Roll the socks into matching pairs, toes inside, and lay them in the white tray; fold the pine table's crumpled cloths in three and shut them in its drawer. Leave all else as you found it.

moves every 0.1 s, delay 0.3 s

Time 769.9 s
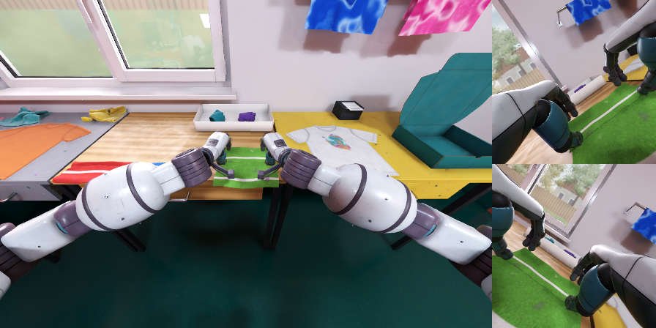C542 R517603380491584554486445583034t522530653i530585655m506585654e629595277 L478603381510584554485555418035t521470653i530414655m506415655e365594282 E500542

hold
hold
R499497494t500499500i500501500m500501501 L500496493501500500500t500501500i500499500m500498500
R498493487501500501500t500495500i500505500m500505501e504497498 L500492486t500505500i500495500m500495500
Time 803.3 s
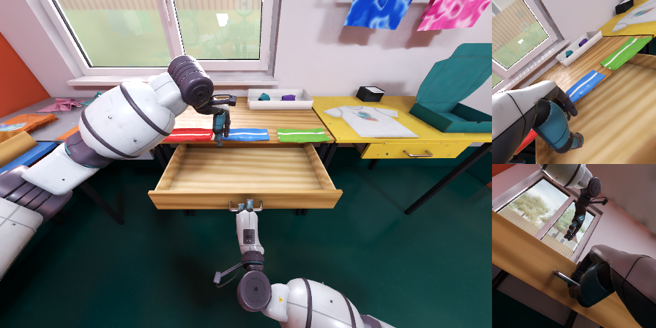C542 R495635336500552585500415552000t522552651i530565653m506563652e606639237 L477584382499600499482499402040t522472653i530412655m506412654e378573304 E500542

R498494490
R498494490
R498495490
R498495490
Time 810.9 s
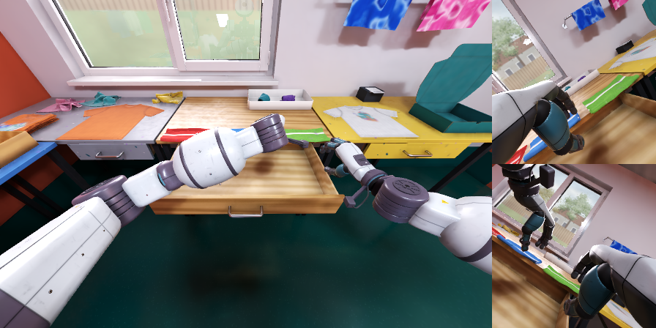C542 R575600369489571570489429570050t521522653i530593655m506593655e664564230 L531594392509589545484545412050t521477653i530407655m506407655e413590314 E500542

R513509550495500499500 L526515520506500499500
R510512551496501499500e485510538 L521515524505500499500
R507515551498501499500e483511538 L515517526506501499500
R503518545501500500500 L507519529506501499500
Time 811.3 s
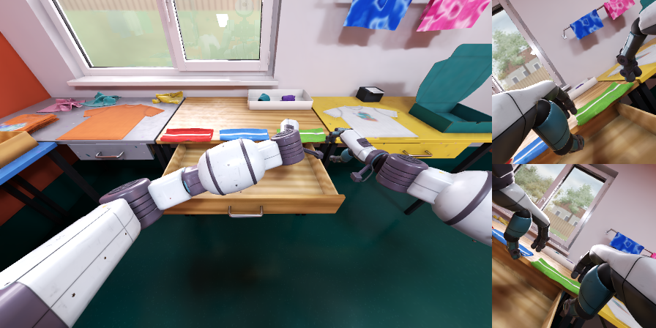C542 R586601390489576564488435575050t521522653i530593655m506593655e660567242 L546600399510583555485556419050t521477653i530407655m506407655e428594315 E500542

R500520537503500500500 L501521529506500498500e507506498
R500519527504501500500 L498519526506500498500
R500516519505501500500 L498515520505500499500
R499510509 L498508511
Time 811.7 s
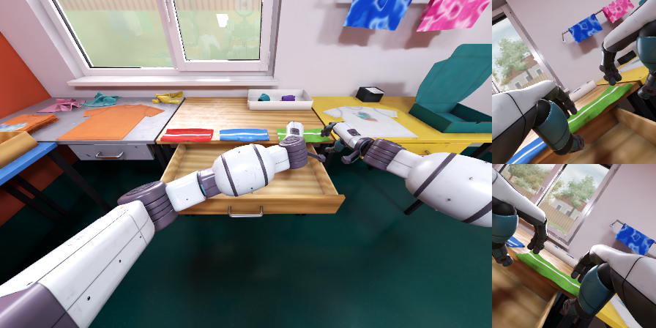C542 R589607409489578562487437576050t521522653i530593655m506593655e654573256 L552608411511578561485562423050t521477653i530407655m506407655e434596315 E500542

R499504503502500500500 L499502504
L499499501501500500500
hold
hold
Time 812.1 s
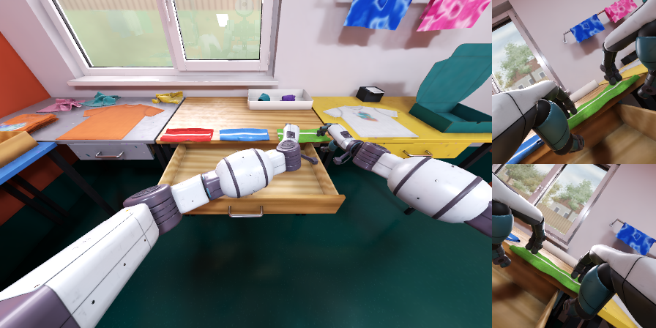C542 R589612416489574566488433573050t522522653i530593655m506593655e650580258 L552612417512575565486566427050t521477653i530407655m506407655e435598314 E500542

hold
hold
R500498505 L500498505
R500497511 L500497511
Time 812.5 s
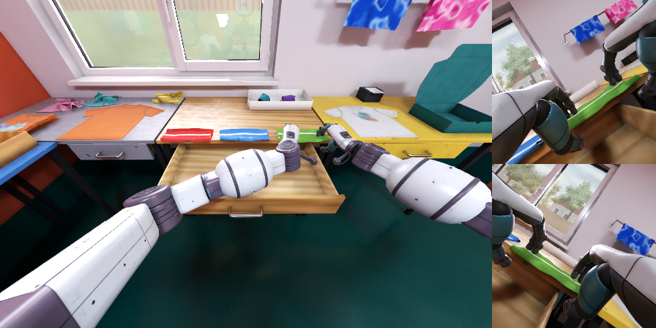C542 R589612417489574566488433573050t522522653i530593655m506593655e649581258 L552612418512574566486567427050t521477653i530407655m506407655e435598314 E500542

R500498514 L500498514
R500501513 L500502513e503495503
R500506509 L500507509e502498501
R500509504 L500509504e501501499
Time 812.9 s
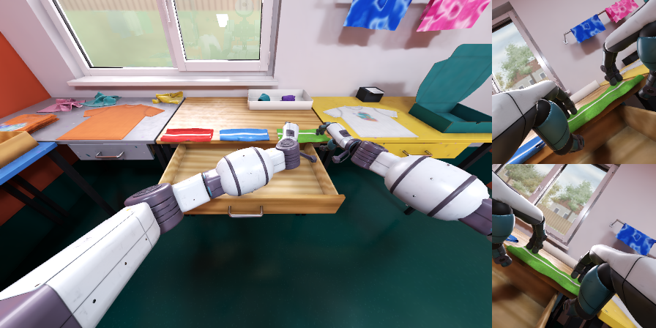C542 R589612420489574566488433573050t522522653i530593655m506593655e648580261 L552611422512574566486567427050t521477653i530407655m506407655e437597315 E500542

R501507501 L500507500
hold
R500500500
L500500500
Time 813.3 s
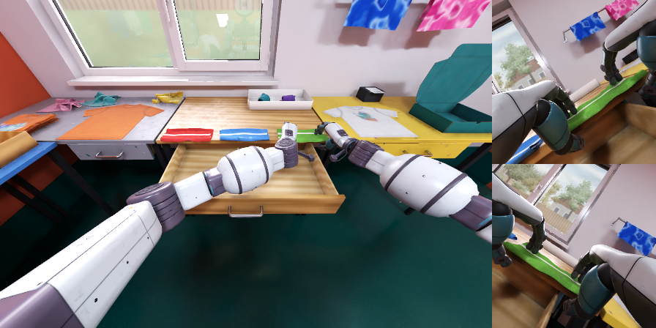C542 R589614423489574566488433573050t522522653i530593655m506593655e646582263 L552614424512574566486567427050t521477653i530407655m506407655e438596315 E500542

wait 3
L500501500
R500501500
L500502500
hold
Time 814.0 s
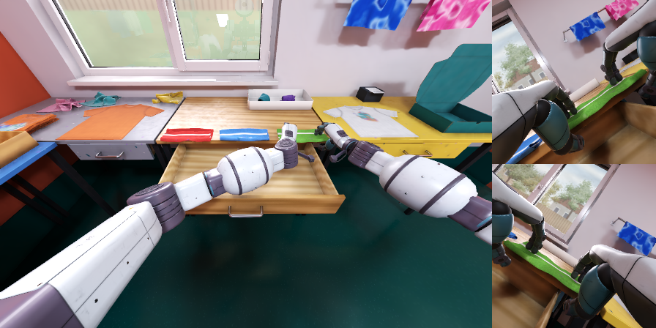C542 R589614423489574566488433573050t522522653i530593655m506593655e646582263 L552614424512574566486567427050t521477653i530407655m506407655e438597315 E500542

L500502500
R500501500
L500502500
hold
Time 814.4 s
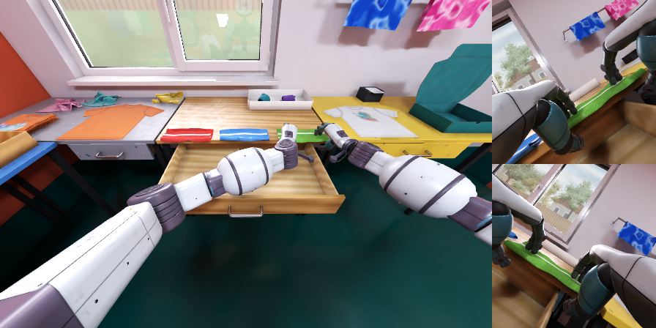C542 R589615423489574566488433573050t522522653i530593655m506593655e646582263 L552615424512574566486567427050t521477653i530407655m506407655e438597315 E500542

hold
Li500501500m500501500
hold
hold
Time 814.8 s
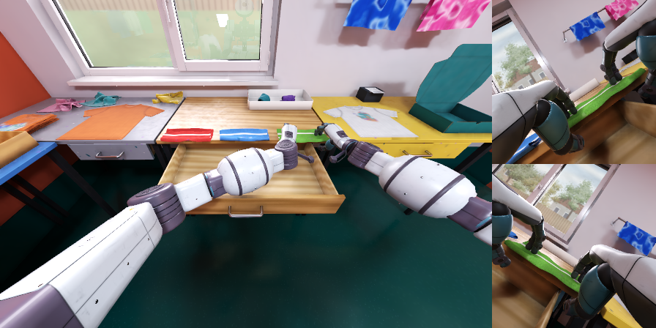C542 R589615423489574566488433573050t522522653i530593655m506593655e646583263 L552615424512574566486567427051t521477653i530406655m506406655e438597315 E500542

hold
R500501500
R500502500 Lm500502500
Li500502500
R500502500
R500502500
hold
R500501500
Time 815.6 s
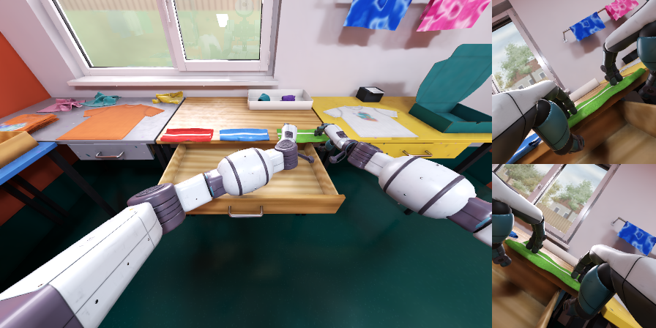C542 R589615423489574566488433573050t522522653i530593655m506593655e646583263 L552615424512574566486567427050t521477653i530407655m506406655e438597315 E500542

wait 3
R500501501 Lm500502499
hold
R500502500
L500502500
R500502500
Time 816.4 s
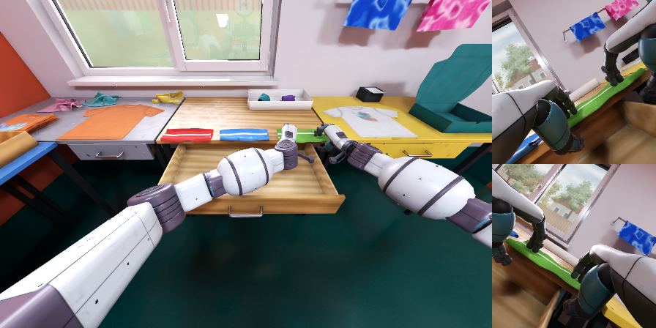C542 R589616423489574566488433573050t522522653i530593655m506593655e646584263 L552615424512574566486567427050t521477653i530407655m506407654e438597315 E500542

hold
R500502501 Lm501502500
R500502500 Li499502499
hold
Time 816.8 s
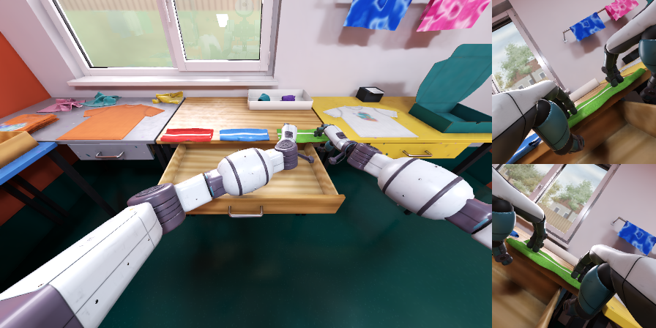C542 R589617423489574567488433573051t522522653i530593655m506594655e646584263 L552615424512574566486567427050t521477653i530407655m506407654e438597315 E500542

Rm500499499
R500502501 Lm500502500
Li500501500
Ri501499500
Li501501501m499502500
R500502500
R500502498m499498500 L500503499
R500502496 L500503497
R500502495i500498500 L500502495
R500502494 L500502494
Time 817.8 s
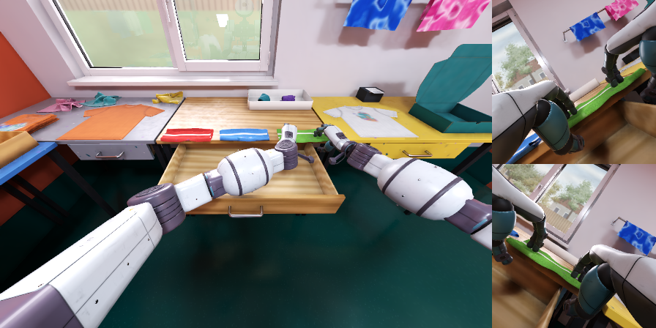C542 R589617423489574567488432573051t521522653i530594655m506594654e646585262 L552615424512574566486567427050t521477653i530407655m506407655e438597315 E500542

R501501494 L500502493
R501501494m501497500 L500502494i500502499
R500502495i499498500 L501502495
Ri499498500 Lm501503499
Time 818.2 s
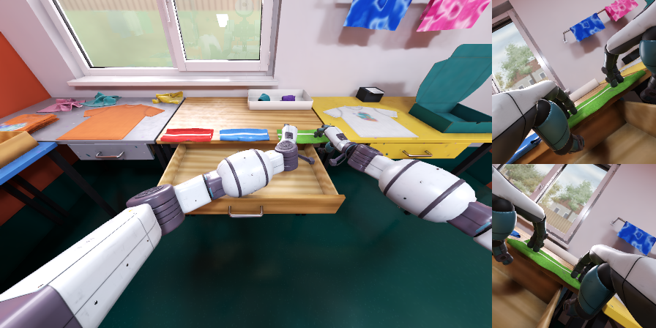C542 R589617420489574567488432573051t521522653i530594655m505594654e647585260 L552615422512574566486567427051t521477653i530406655m505406655e437598314 E500542

L500502499
hold
R500502500
hold
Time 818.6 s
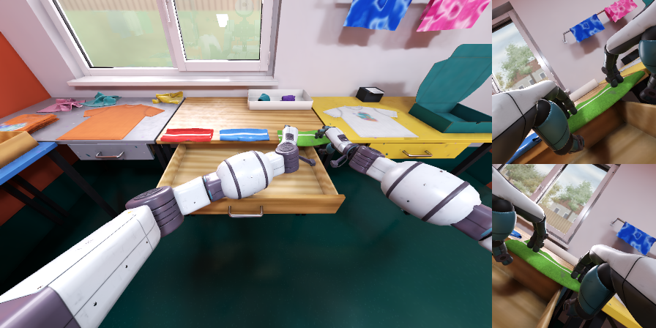C542 R589617418489574567488432573051t521522653i529593655m506594655e647585259 L552615420512574566486567427050t521477653i530407654m506407654e437599314 E500542

hold
hold
Rm500497499
Ri501498499 Li500501500m500502499
R500502501t500498500i501501499m500500499 L500502501t500502500i500499501m500499500
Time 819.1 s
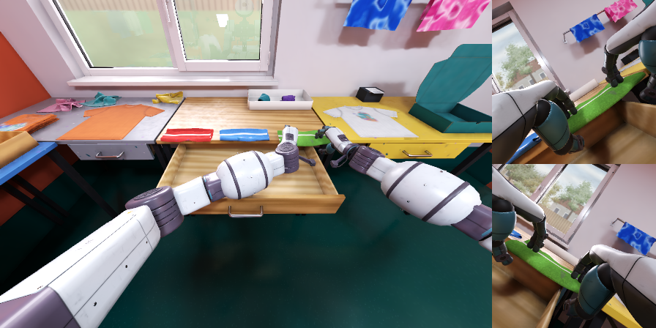C542 R589617418489574567488432573051t521522653i529593655m506594655e647585259 L552615420512574566486567427050t521477653i530407654m506407654e436599314 E500542

R500500503499500500500t500496500i501504500m500503500 L500500502t500504500i500496501m499497500
R500498505 L500498504499500500500i500496500m499496500
R500497507499500500500t500498500i500503500m500503500 L500497506i500496500
R499497507m500502500 L500497506i500499500m500498500
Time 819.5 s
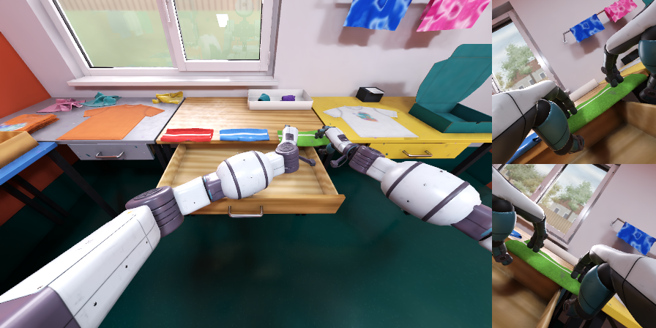C542 R589617419489574566488433573053t521521653i530594654m506594654e647584260 L552615420512574566486567427053t521479653i530405655m506406654e437599314 E500542

R499498507 L500498506
R500500508 L500499507
R501500509 L500500508
R500500508 L500501508
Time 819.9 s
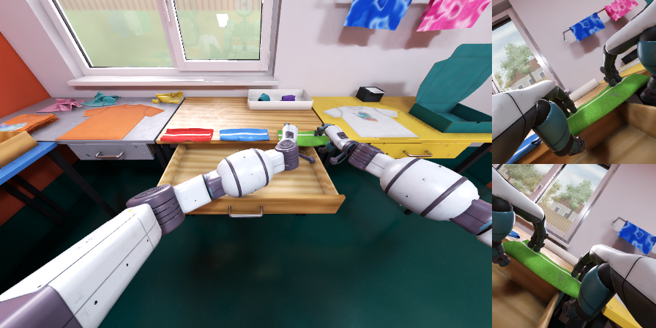C542 R589616421489575566488433573058t521519653i530597654m506597654e647583262 L552614422512575566486567427058t521481653i530403655m505403654e437598314 E500542

hold
L500500501
hold
hold
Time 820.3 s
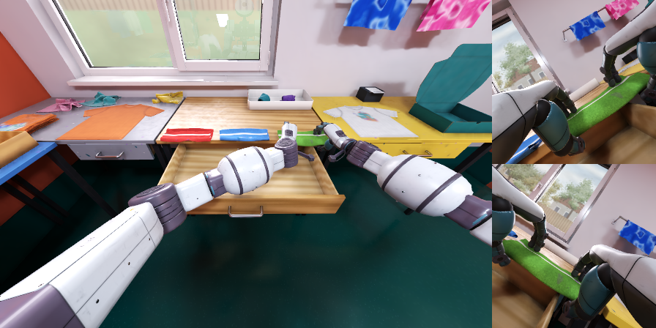C542 R589616424489575566488433573058t521519653i530597654m506597654e645583264 L552614425512575566486567427058t521481653i530403655m505402654e439597314 E500542

hold
hold
hold
L499501500
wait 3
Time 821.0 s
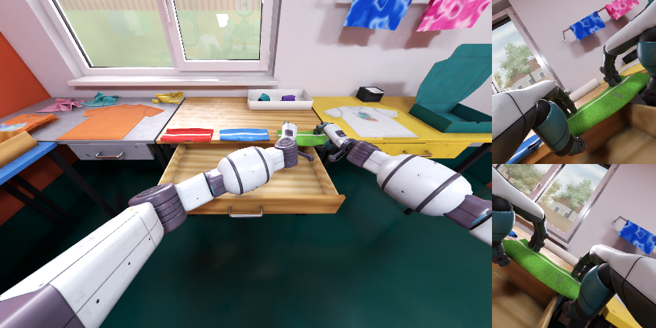C542 R589616424489574566488433573058t521519653i530597654m506597654e645583264 L552615425512574566486567427058t521481653i530403655m505402654e439597315 E500542

hold
R500499499t500503500i499498500m500498500 L500499500t500497500i500503500m500502501
Rt500506500i499496500m500496500 L500498499t500494500i500506500m500505501
R501498498m500496500 L500497498i500506500m500505500
R501498498t500504500i500496500m500496500 L500498498t500495500i500507500m500506500
R501497498t500504500i500496500m500496500 L499498498t500496500i500507500m500506500e497497502
R500498498i500496500m500496500 L499498498t500496500i500507500m500506500
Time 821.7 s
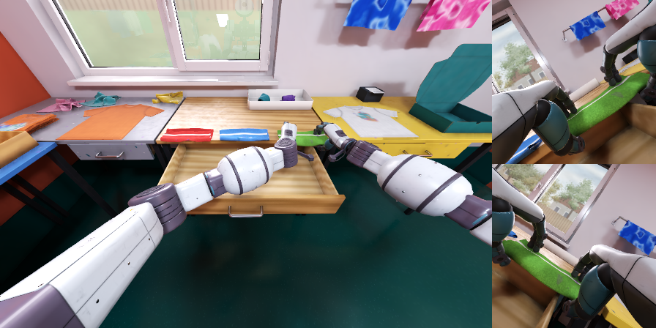C542 R589615424489574566488433573052t521522653i530594654m506594654e646583264 L552614425512574566486567427051t521478653i530407655m505406655e438597315 E500542

R500498498t500504500i500496500m500496500 L500498498t500496500i500507500m500506500
R500498498t500504500i500497500m500496500 L500498497t500495500i500507500m500506500
R500498498t500504500i500497500m500496500 L500498497t500495500i500507500m500506500
R500497498t500504500i500497500m500496500 L500498498t500495499i500508499m500506499
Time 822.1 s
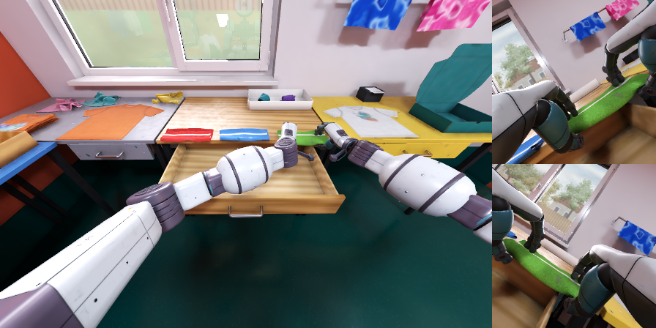C542 R589614423489574566488433573042t522527653i529590654m506589654e646582263 L552613424512574566486567427038t522473654i530415655m505413655e437596315 E500542

R500498498t500504500i500497501m500496501 L500498498t500494499i500508499m500506499
R501498498t500504500i500497501m500496501 L499498498t500495500i500507500m500506500
R501498497t500504500i500496500m500495500 L499498498i500506500
R500498497t500504500i500494500m500494500 L499499498t500496500i500507499m500505500
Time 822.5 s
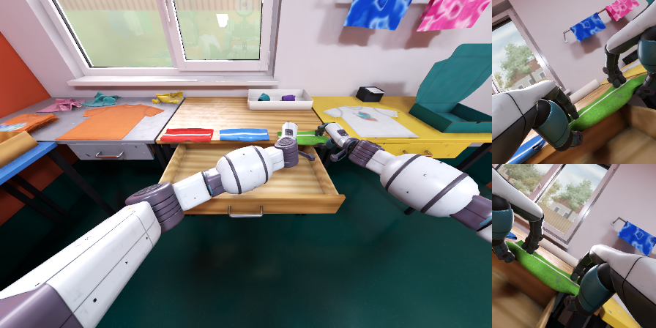C542 R589613422489574566488433573034t522531653i529586654m506584654e647581263 L552612423512574566486567427025t522467653i530423655m506420654e437596315 E500542

R500498498t499504500i500494500m500494500 L500499497499500500500t499494500i500509499m500506500
R501499498t499504500i500494500m500495500 L500500497t499494500
R501498497t500505500i500494500m500494500 L499500498t500493500i500502499m500506500
R501499497t500505500i500494500m500494500 L499500498500500500500t500493500m500506500
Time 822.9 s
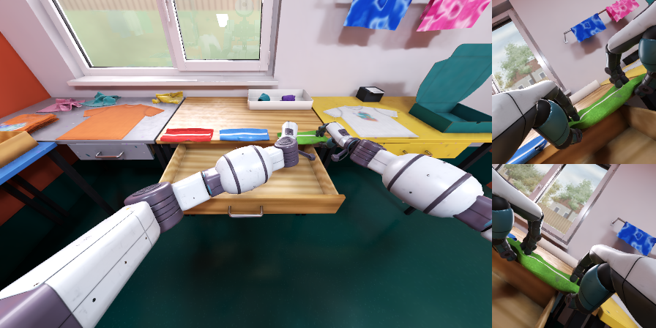C542 R589612421489574566488433573023t522536653i529580655m506578655e648581262 L551611422512574566486567427015t522463654i530429655m506427655e436596315 E500542

R500499498t500505500i500494500m500494500 L499500497t500492499m500506499
R500500498t500505500i500493500m500494500 L499500497t500492499m500507499
R500499498t500506499i500493499m500493499 Lt500492499m501503498
R501500499t500506499i500492499m500493499 Lt500496499i499503499m501504498
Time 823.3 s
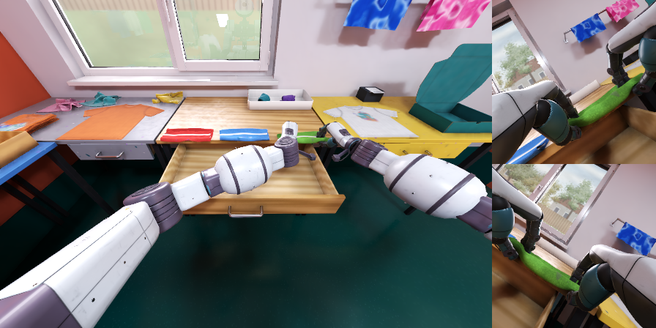C542 R590612420489574566488433573011t522541654i529573655m506571655e648580261 L551610421513575565486567427006t521457654i530430655m505431656e435597315 E500542

Rt500502500i500491499m500492499 Lt501492497i499507498m501505497
Rt500504499i500496499m500497499 L500501500t501489496i499509497m500507497
Rt500510497i500493497m500495497 Lt501488496i500509497
Rt500515496i500491496m501494496
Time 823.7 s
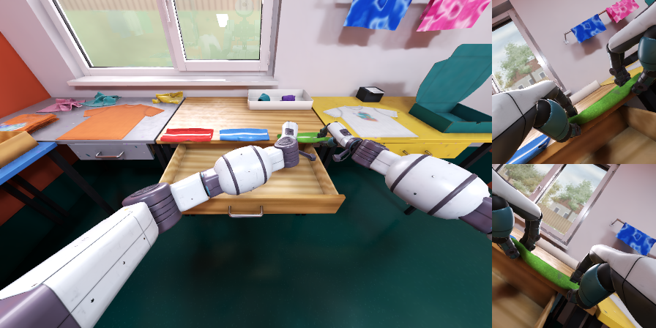C542 R590611419489574566488433573005t522542654i529569656m506567656e649580260 L551610420513575565486567427004t521455654i530429655m506432656e435597315 E500542

Rt500515496i500489497m501493497
hold
R500502500
hold
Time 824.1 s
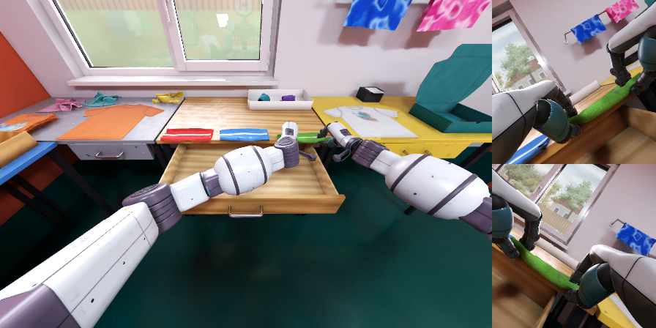C542 R590611419489574566488433573003t522544654i530567655m506566656e649580260 L551610420513575565486567427002t521454654i530431655m505432656e435597315 E500542

Ri499491496
hold
hold
hold
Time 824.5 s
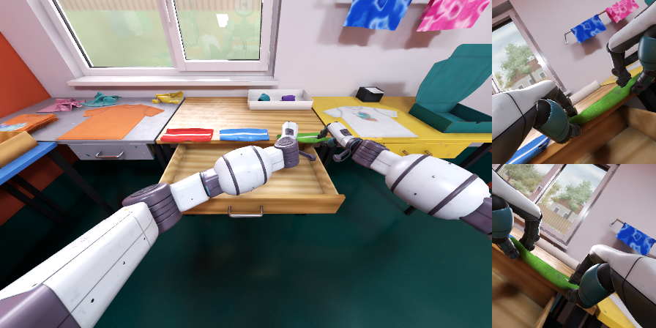C542 R590611419489574566488433573003t522543654i530566656m506566656e649580260 L551610420513575565486567427002t521454654i530431655m505432656e435597315 E500542

R500498498 L500497498
R500493495 L500493495
R500488491 L500488491e495496502
R499484487 L500485487e494495502
R497483482499500500500 L497484482499500500500e491496501
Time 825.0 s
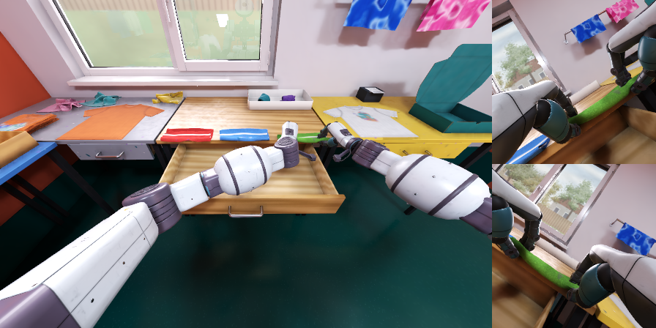C542 R590610418489574566488433573002t522544654i530567655m506566656e650579259 L551609419513575565486566427002t521454653i530431655m505433655e435597315 E500542

R493484479498500500500 L494485478498500500500e488498499
R489487477497500499500 L489487478498500500500e484499498
R486490478497500499500 L487490479497500501500e483500498
R484495481 L484495481e482501497
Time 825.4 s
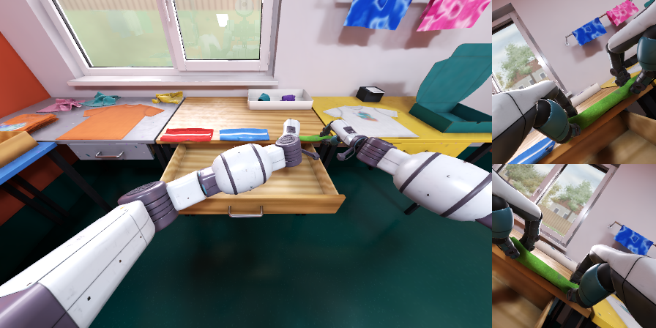C542 R589604412489575565488434574002t522544654i530567655m506566656e653574255 L550604413513575565486566426001t521454653i530431655m505434655e431595315 E500542

R482499484498500500500 L482498483498500500500e480501495
R480500485498500500500 L480500485498500500500e478502494
R477500486498500500500 L477500487e478502494
R476502488 L476502489498500501500e477501493
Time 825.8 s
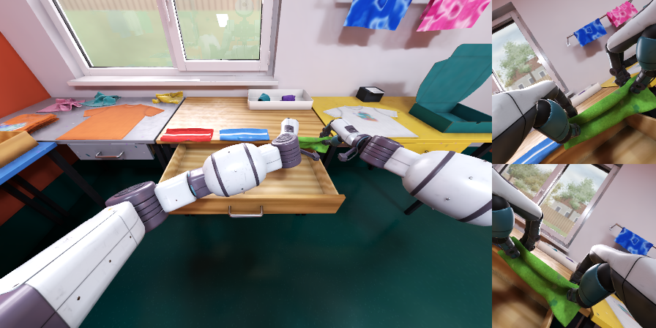C542 R583601404490577563488436576002t522544654i530567655m506566656e655571252 L544600404512577563486564424001t521454653i530431655m505434655e423596313 E500542

R477501492499500500500 L478501491e479500493
R481501494 L481501493e482500494
R485502496499499500500 L486502495499499500500e487500496
R493501498 L493501498
